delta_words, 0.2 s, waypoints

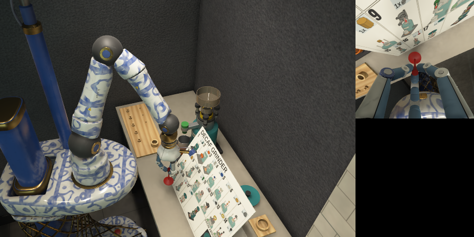R -16 1020 817, 0 100 -1, -61 -1 -79, 9, tips 0 -12 147, 12 7 147, -11 6 146. Base. Camera 1957, 1 67 74, 100 -2 0

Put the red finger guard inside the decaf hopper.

R right 5 up 28 away 8 close 9t500506497i492495496m507496496 B500500500
